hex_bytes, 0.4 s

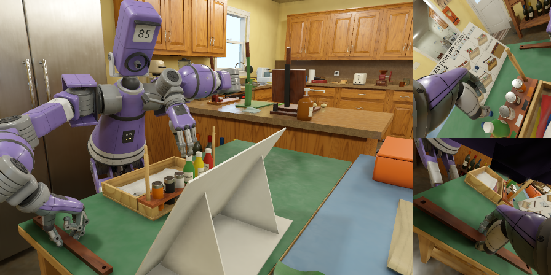R -335 409 576, 0 100 0, 62 0 79, 18, tips 14 29 124, 23 62 125, 6 63 125, -11 43 56. L -68 251 783, 13 99 5, -40 0 92, 31, tips 15 -25 124, 24 -71 125, 7 -71 125, -10 -40 65. Base. Camera 424, 0 26 97, 100 -1 0

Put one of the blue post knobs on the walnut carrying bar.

800800800800800800F5E80080080080080080080080080080080080072075E81588688EB0FA688008028018008008068008077FF8007F6800800800800
